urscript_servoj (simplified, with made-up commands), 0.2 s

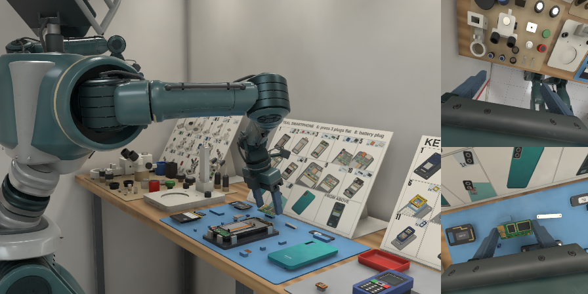R joints 94 32 -117 91 -106 56 -112, 551 -150 43, 33 2 -95, -1 -100 -2, 67. L joints -6 110 19 105 113 -96 21, 365 430 295, 0 0 -100, 0 -100 0, 110. Torso joints 341. Base. Camera -278 -1026 415, 59 79 -17, 80 -60 1
right: servoj([1.6398, 0.5498, -2.0346, 1.5961, -1.8481, 0.9766, -1.9483])
right: rq_move(100)
left: servoj([-0.1040, 1.9236, 0.3282, 1.8330, 1.9679, -1.6775, 0.3617])
left: rq_move(0)
set_torso([0.341])
set_base([0.000, 0.000, 0.0000])

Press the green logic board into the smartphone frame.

right: servoj([1.6836, 0.6495, -2.0136, 1.6824, -1.6596, 1.0899, -2.0684])
right: rq_move(111)
set_base([0.000, 0.000, 0.0002])
